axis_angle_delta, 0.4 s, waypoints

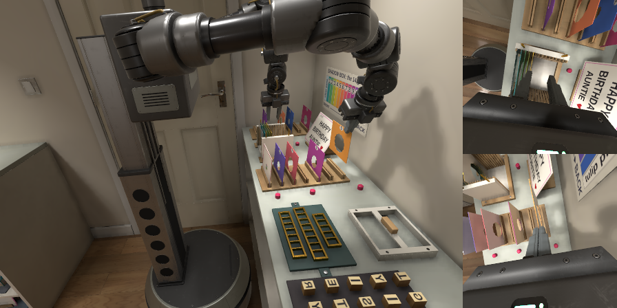R 631 -121 200, -2 47 -88, 100 3 0, 0. L 437 158 166, 0 30 -95, 100 0 0, 32. Base. Camera 235 -813 515, 0 88 -47, 100 -4 -8

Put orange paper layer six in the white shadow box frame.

right position: -2.3 2.7 8.1; rotation: -0.99 -0.17 0.00 0.8
left position: 4.3 9.1 -0.1; rotation: 1.00 -0.07 0.03 2.8
